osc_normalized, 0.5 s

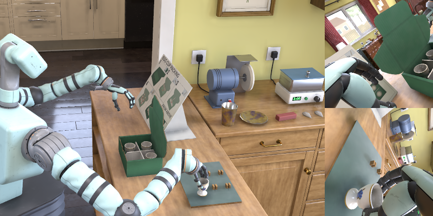R 550 -471 76, 28 -33 -90, 86 51 8, 39, tips 13 14 104, 18 67 105, 4 65 105. L 609 50 163, 1 -41 -91, -60 73 -34, 45, tips 13 -10 104, 18 -68 105, 3 -68 105. Base. Camera -577 -1336 1106, 64 62 -46, 71 -70 5

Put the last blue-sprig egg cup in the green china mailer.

[-0.331, 0.511, 0.275, -0.035, 0.065, 0.270, 0.42, 0.000, 0.000, 0.000, 0.000, -0.007, 0.000, 0.003, -0.007, 0.000, -0.002, 0.000, 0.001, 0.000, 0.000, 0.000, -0.13, 0.000, 0.000, 0.000, 0.000, 0.000, 0.000, 0.000, 0.000, 0.000, 0.000, 0.000, 0.000]
